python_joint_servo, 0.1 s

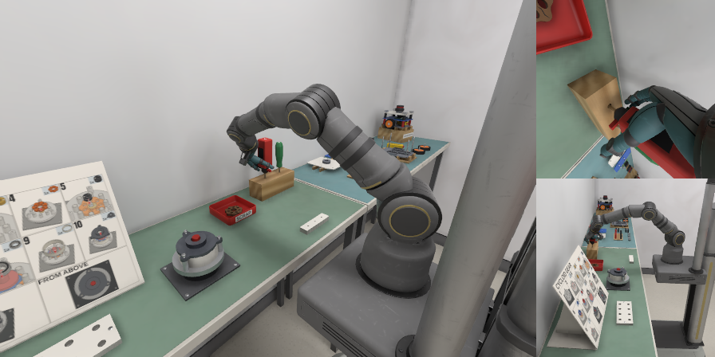R joints -26 43 -34 76 -22 50 -1, 580 -98 122, -32 -68 -66, 93 -12 -34, 79, tips 13 -6 104, 18 85 105, 3 86 105. Torso joints 482. Base. Camera -71 489 453, 67 -63 -39, -68 -73 -1
arm.servo_j([-0.454, 0.745, -0.597, 1.327, -0.378, 0.871, -0.012])
arm.gripper.move(0.079)
arm.move_thumb(0.013, -0.006, 0.104)
arm.move_index(0.018, 0.085, 0.105)
arm.move_middle(0.003, 0.086, 0.105)
torso.move(0.482)
base.move(0.000, 0.000, 0.000)

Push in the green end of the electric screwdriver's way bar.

arm.servo_j([-0.427, 0.729, -0.563, 1.293, -0.355, 0.856, -0.066])
arm.move_index(0.018, 0.084, 0.105)
arm.move_middle(0.003, 0.085, 0.105)
